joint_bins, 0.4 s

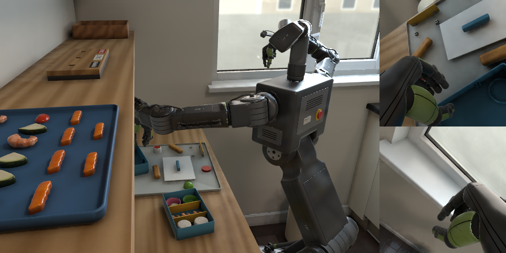R joints 121 71 -75 121 85 -111 69, 379 -334 374, 0 1 -100, 90 -43 0, 2, tips 15 35 124, 16 59 126, 7 44 74, -10 41 66, -21 39 59. L joints 79 47 -74 55 102 -97 -102, 528 378 99, 7 23 -97, 34 91 24, 26, tips 15 -26 124, 21 -67 125, 4 -67 125, -12 -68 122, -28 -70 110. Torso joints 451. Base. Camera -577 1082 740, 68 -62 -40, -67 -74 0

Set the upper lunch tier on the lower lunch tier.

128 128 128 128 128 128 128 5 128 128 128 128 128 128 128 128 128 128 128 128 128 128 128 107 138 130 145 127 147 132 70 128 128 128 128 128 128 128 128 128 128 128 128 128 128 128 128 128 128 128
